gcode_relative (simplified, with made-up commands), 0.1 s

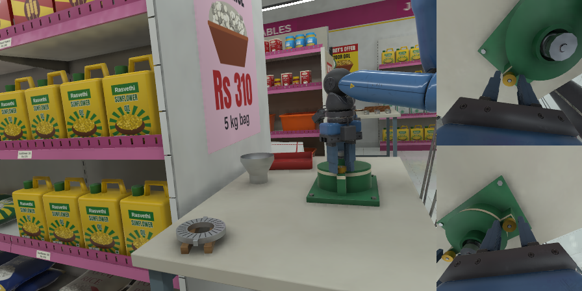R 304 -94 935, 0 0 -100, -36 -93 0, 37. L 303 92 934, 0 0 -100, -81 -58 0, 37. Base. Camera 246 954 1140, 43 -89 -14, -90 -42 -9

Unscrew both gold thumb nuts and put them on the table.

T1 G91 G1 X0.2 Y-0.5 Z-0.5 A0.0 B0.0 C-12.0 S37.2
T2 G91 G1 X0.6 Y-0.1 Z-0.2 A0.0 B0.0 C-12.0 S37.2
